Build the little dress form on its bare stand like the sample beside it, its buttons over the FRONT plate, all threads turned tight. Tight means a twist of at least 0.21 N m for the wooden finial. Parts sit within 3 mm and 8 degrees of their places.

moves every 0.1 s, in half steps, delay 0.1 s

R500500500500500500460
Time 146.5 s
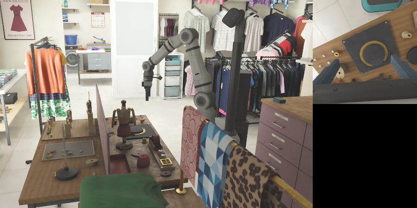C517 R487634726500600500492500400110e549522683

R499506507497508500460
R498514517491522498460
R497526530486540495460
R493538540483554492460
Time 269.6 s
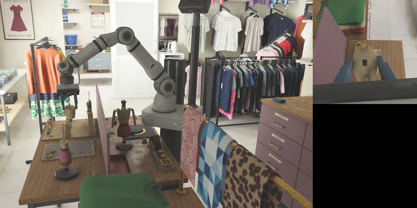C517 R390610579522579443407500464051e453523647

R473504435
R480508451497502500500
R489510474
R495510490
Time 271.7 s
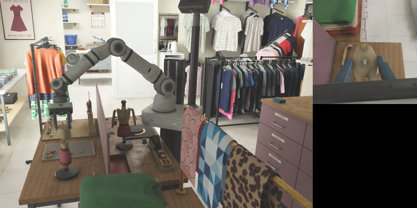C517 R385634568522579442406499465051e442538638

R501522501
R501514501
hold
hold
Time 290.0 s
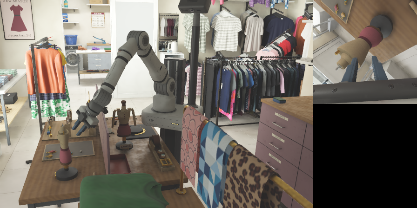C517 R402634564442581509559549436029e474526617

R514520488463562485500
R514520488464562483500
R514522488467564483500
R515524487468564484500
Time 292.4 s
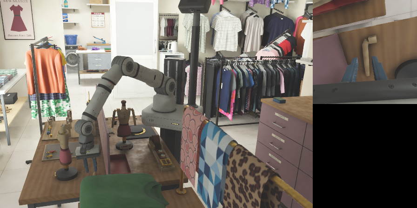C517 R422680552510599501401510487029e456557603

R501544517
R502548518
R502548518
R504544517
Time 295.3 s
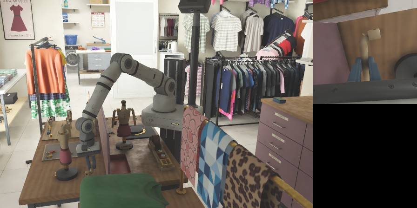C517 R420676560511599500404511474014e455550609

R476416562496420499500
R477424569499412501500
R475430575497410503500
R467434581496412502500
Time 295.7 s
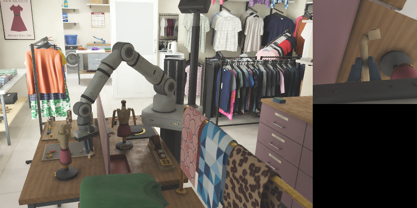C517 R415660574509600503435508424014e456537619

R448440586492422500500
R429450584489432500500
R407468578485442502500
R394488568483446504500
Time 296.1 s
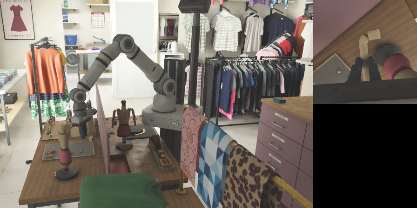C517 R401650591508600499480500402014e453530632

R385516552486440506500
R382540531492430512500
R389560509498420514500
R396570495504414517500
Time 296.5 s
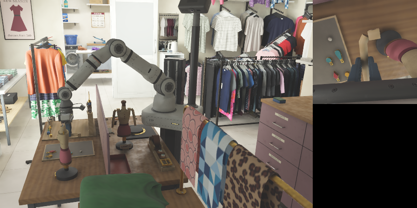C517 R377656598504600495527494404014e440542636

R410576485508412518500
R420580478511412518500
R429590473512412516500
R436596472512418514500
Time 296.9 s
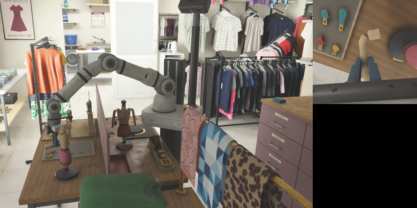C517 R360673595495600501578505438014e431562631

R458594481510442509500
R481584488507470504500
R495566493503488503500
R498550496
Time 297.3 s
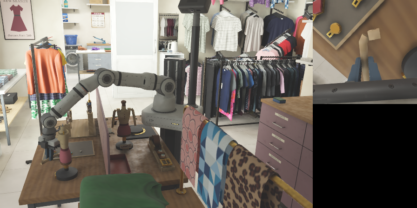C517 R354690592491599504592510463014e427580627

R500534497
R503526500
hold
R500506500500500500524
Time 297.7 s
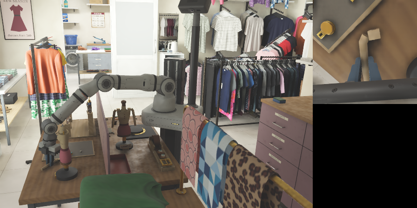C517 R354696592490599504592511463014e426584627

hold
hold
R500498500
hold
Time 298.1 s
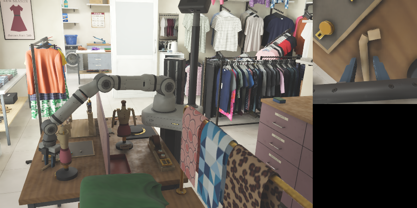C517 R354696592490599504592511463038e426584627

hold
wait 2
R503480500
R503458500499500499500
R506438500494498497500
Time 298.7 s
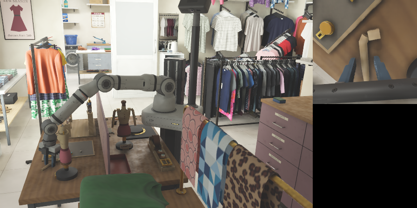C517 R354693592490599504592511463038e427581627

R509436505486496495503
R516454515470492489500
R519478523458490486500
R518496530453492489500
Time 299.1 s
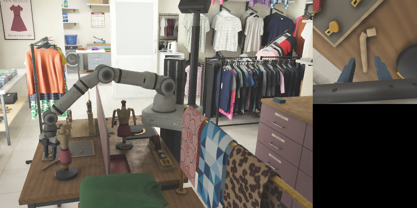C517 R357683593496599489594500466041e426569635

R515500530453494495500
R514500532455498502500
R511498532459502509500
R510500534465506514500
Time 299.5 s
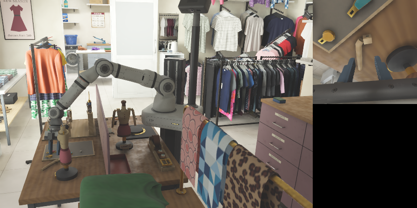C517 R360683600498591458595488471041e423564647

R507500534471510517500
R504502534478512518500
R503504532485512519500
R499506518491508519500
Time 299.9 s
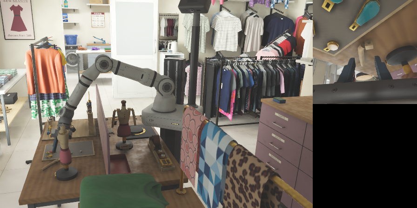C517 R361683607485580442594493466041e423560654

R496508504496506513500
R497508497499504507500
hold
hold
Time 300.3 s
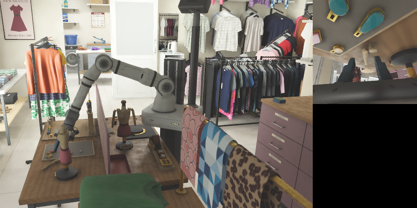C517 R361685608476577441593500462041e423561654

hold
R492508485
R486518468
R480530451
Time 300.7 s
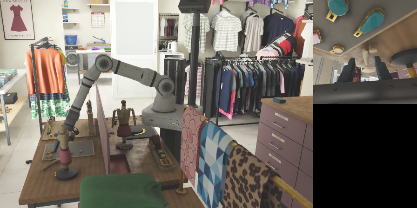C517 R360685606476577441593500462041e422563652

R476536446
R476534446
R480530451
R484522461
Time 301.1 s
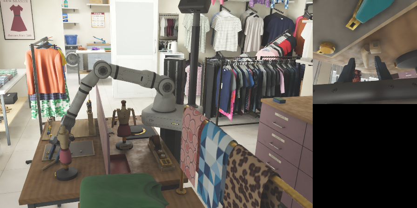C517 R355692595476577441593500462041e421573646

R489516474
hold
R498502496
hold
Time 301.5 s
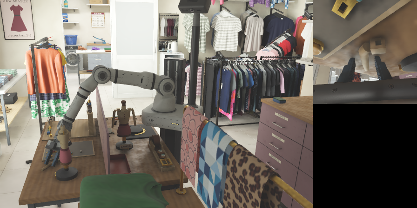C517 R353695591476577441593500462041e420576644

R500500500500500500460
hold
hold
hold
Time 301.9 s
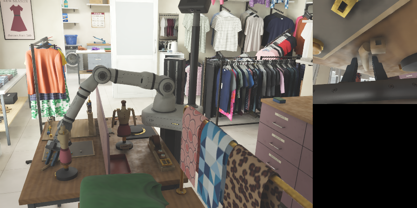C517 R353695591476577441593500462021e421576644

hold
hold
R500498500
R499488499
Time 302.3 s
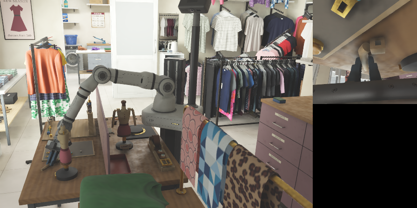C517 R353695591476577441593500462014e421576644

R499472499
R500448500
R501438501
R501454501
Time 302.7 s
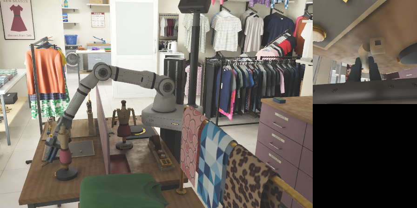C517 R353686591476577441593500462014e422569644

R500482500
hold
hold
R501476499503494503500
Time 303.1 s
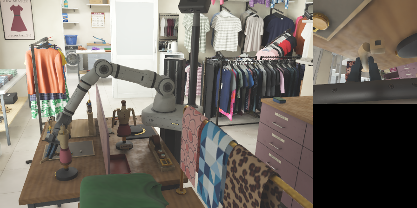C517 R353684591476577441593500462014e423567645

R504452496507488507500
R509422487519476512500
R516408479529462519500
R519402474536454522500
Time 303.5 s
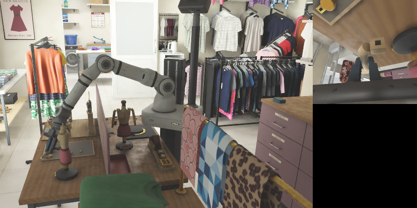C517 R355670588479582446597511479014e428556643

R520406472542454525500
R519410471544456529500
R516412471544456532500
R514416470544456532500
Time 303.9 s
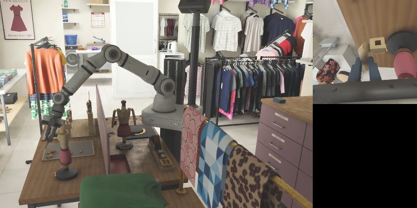C517 R359652582475590465593532516014e439542637

R513418468544458535500
R515422463541460538500
R517428458539460541500
R516438453537460542500
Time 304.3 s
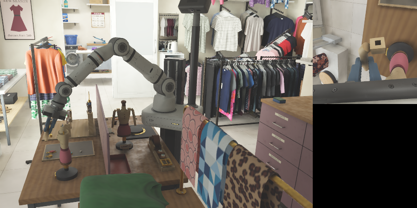C517 R362635575459589482573544552014e450533631

R518448448537458542500
R522458444536458541500
R524466441531456540500
R527480441528456537500
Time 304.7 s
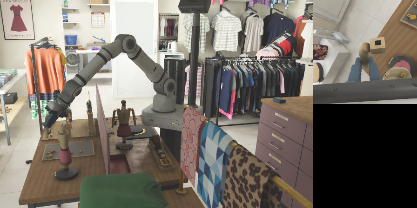C517 R367626563438577487539545580014e459530624

R533494443526454534500
R540508447525454531500
R545518451524454527500
R548530460522452523500
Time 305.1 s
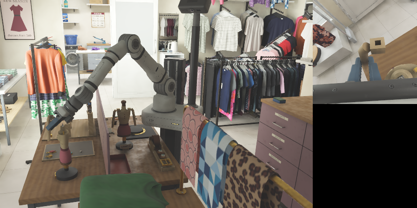C517 R375627552427565478502534594014e464530619

R547540470521452519500
R545548484519454515500
R538550497516460509500
R527542506513468504500
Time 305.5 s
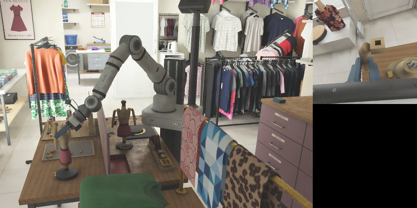C517 R384636548430561463469519593014e465531617

R517528508510478501500
R509514505507488501500
hold
R500500500500500500500
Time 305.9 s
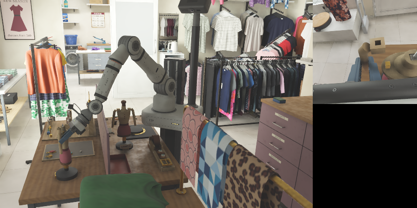C517 R386641550433563460459514590014e464532618

hold
hold
R509500511
R516502521
R518504522
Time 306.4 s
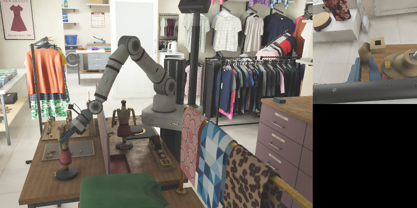C517 R387641551433563460459515590014e464531619

R514508518500502500500
R507512510
R504512504
R501510501
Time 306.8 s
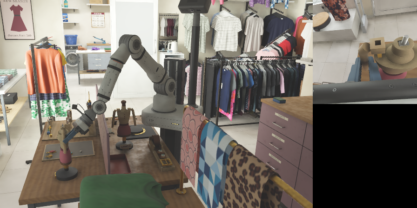C517 R390642554433563460460515590014e464531619

R500508500
R500506500
R500506500
R500504500
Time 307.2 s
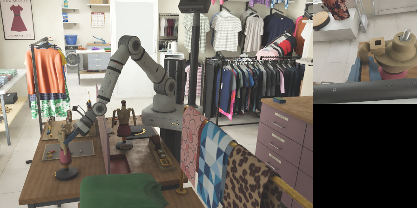C517 R390644554433563460460515590014e464532618

R500502500
hold
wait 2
R500506500
R500514500
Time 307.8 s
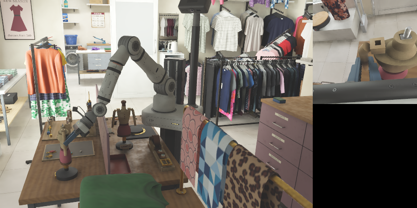C517 R390645554433563460460515590014e464532618

R500516500
R500514500
hold
hold
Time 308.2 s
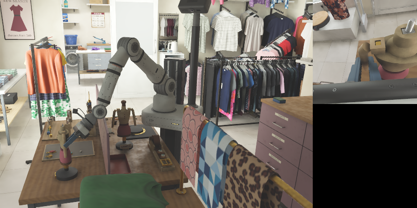C517 R390647554433562460460514590014e463534616

hold
R500504500499500499510
R500504500499500499509
hold
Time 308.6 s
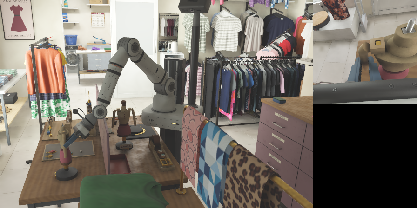C517 R390647554433562460460515590014e463534616

hold
hold
hold
hold
R515486511
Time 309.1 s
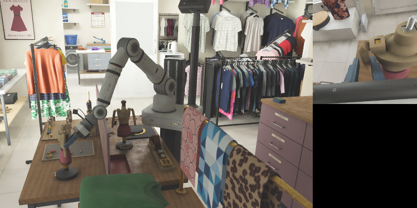C517 R390648554433562460460515590023e462534616

R530470517499502499500
R542452519490512493500
R542446514478526488500
R528450502465542482500
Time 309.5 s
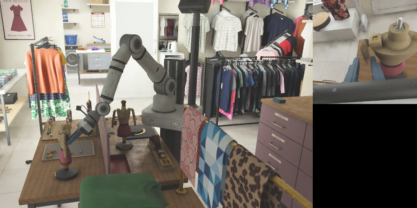C517 R396641557433563461465521592023e469526620

R514458491455554478509
R504466487450562478500
R500470489448564480500
R495474493448564482500
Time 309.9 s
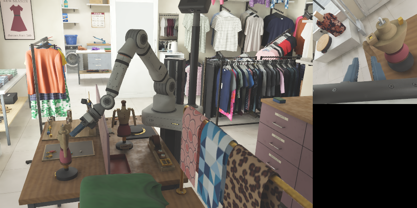C517 R399633555428561468506552585032e474523620

R491476495448564482500
R489480498450564484500
R489482500450566484500
R489484503450566484500
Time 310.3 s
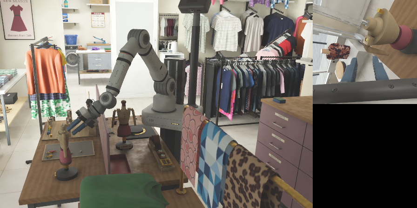C517 R397628555424561480546574549032e476523618

R489484503448566485500
R489486506450566487500
R489488506450566487500
R489488506450566487500
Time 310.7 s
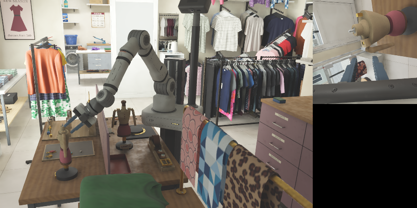C517 R395625555424565493565576493032e476525617

R489488506451566488500
R489488506453566486500
R492488506453568486500
R492490506454568485500
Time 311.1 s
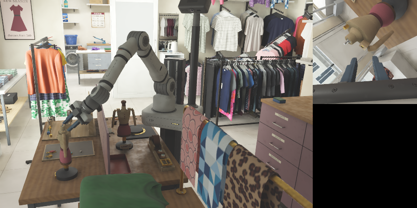C517 R393623557430572504555557439032e474526617

R493490505454568485500
R493490505454570485500
R493490505455570484500
R494490503457570482500
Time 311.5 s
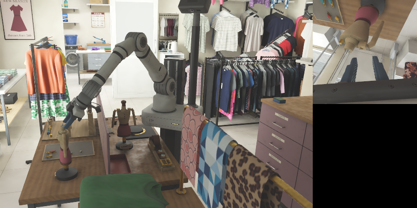C517 R391621558443581511519526405032e471527617

R496490502460570482500
R496492502461572480500
R494492500461572478500
R494490500464572475500
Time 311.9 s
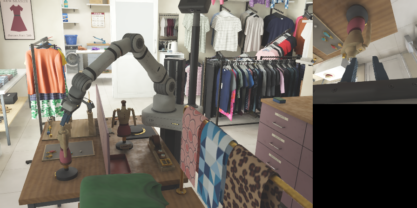C517 R390619558461591511470498404032e466529618

R496490499465570473500
R497492497468570470500
R497492497470570470500
R497494497475562469500
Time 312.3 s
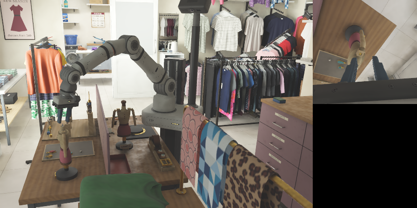C517 R390617557484599502426489433032e460532621

R497500497480552471500
R497506500488536478500
R499508501492522485500
R500506503497510492500
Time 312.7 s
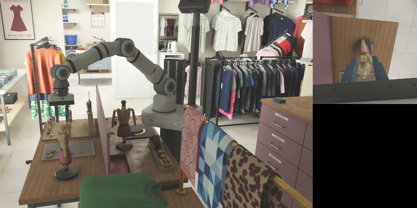C517 R389618557501600492407498463032e454536622

hold
hold
hold
hold
hold
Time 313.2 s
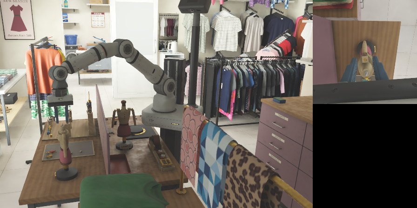C517 R389618557503600491406500465032e454536622

R501498501
hold
hold
hold
R500514503
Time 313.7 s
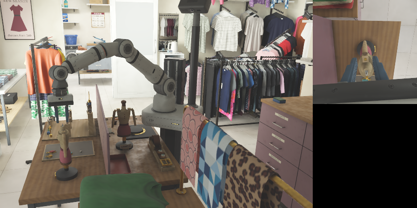C517 R389618557503600491406500465032e454536622

R499528507499500499500
R496542510
R496548513499498499500
R496550513
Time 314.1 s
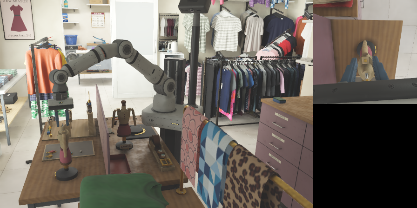C517 R389626559504599491406500465032e453537622

R498544511
R498534509
R497522506
R499512504
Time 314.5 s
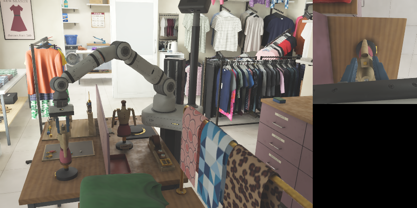C517 R388633561504599490407501464032e451539622

hold
hold
R500498500500500500468
hold
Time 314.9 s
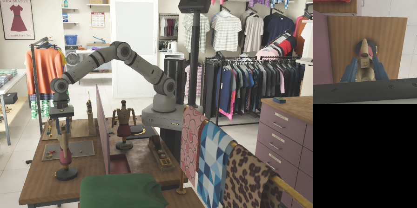C517 R388634561504599490407500464029e451540622

hold
hold
hold
R500492500
R500480500
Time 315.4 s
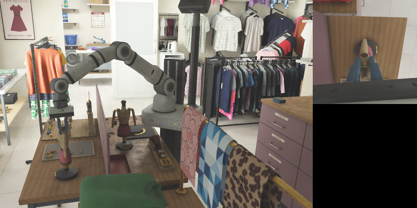C517 R388634561504599490407501464017e451539622

R500464500
R501458501
R501470501
R500488500
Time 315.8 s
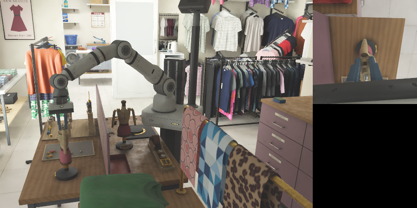C517 R388627561504599490407500464017e452537623

hold
hold
R501498501499492501500
R503498503499482501500
